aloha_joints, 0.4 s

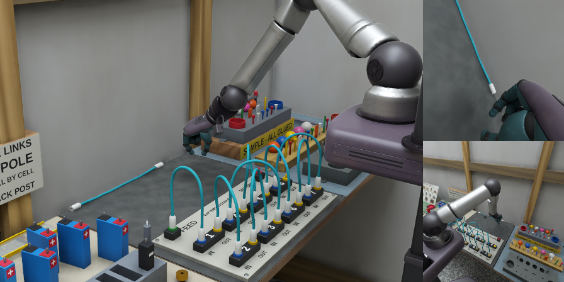R joints 30 68 26 92 23 -20 -83, 640 -100 89, 14 -35 -93, 92 38 0, 11, tips 15 28 124, 16 65 126, 6 43 74, -10 40 66, -21 39 60. Torso joints 887. Base. Camera -260 1218 714, 51 -79 -35, -83 -55 3
[0.530, 1.185, 0.457, 1.608, 0.404, -0.349, -1.455, 0.12, 0.015, 0.028, 0.124, 0.016, 0.065, 0.126, 0.006, 0.043, 0.074, -0.010, 0.040, 0.066, -0.021, 0.039, 0.060, 0.887, 0.000, 0.000, 0.000]

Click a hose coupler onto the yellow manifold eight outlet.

[0.058, 1.346, 0.113, 1.127, 1.265, -0.459, -1.865, 0.12, 0.015, 0.028, 0.124, 0.015, 0.064, 0.125, 0.006, 0.043, 0.074, -0.010, 0.040, 0.066, -0.021, 0.040, 0.059, 0.887, 0.000, 0.000, 0.000]
